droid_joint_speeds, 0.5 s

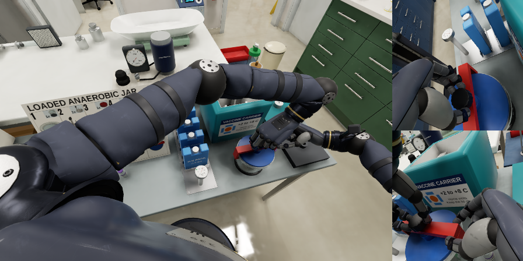R joints 54 41 -71 70 140 -59 -23, 522 -107 134, -56 68 -47, 77 64 0, 11, tips 15 27 124, 15 62 126, 7 45 62, -10 42 56, -22 41 51. L joints 84 -12 -101 49 108 -112 -153, 472 -47 159, 0 0 -100, 80 -60 -1, 28, tips 15 -25 124, 25 -68 125, 6 -67 125, -10 -43 56, -22 -42 51. Torso joints 731. Base. Camera 115 30 651, 52 24 -82, 42 -91 0

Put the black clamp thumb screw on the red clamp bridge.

[0.00, 0.00, 0.00, 0.00, 0.00, -0.01, 0.00, 1.00, 0.000, 0.000, 0.000, 0.000, 0.000, 0.000, 0.000, 0.000, 0.000, 0.000, 0.000, 0.000, 0.000, 0.000, 0.000, 0.00, 0.01, 0.00, 0.01, 0.00, 0.00, 0.00, 0.64, 0.000, 0.042, 0.008, 0.003, -0.024, 0.003, -0.001, -0.024, 0.007, 0.000, 0.000, 0.000, 0.000, 0.000, 0.000, 0.000, 0.000, 0.000, 0.000]
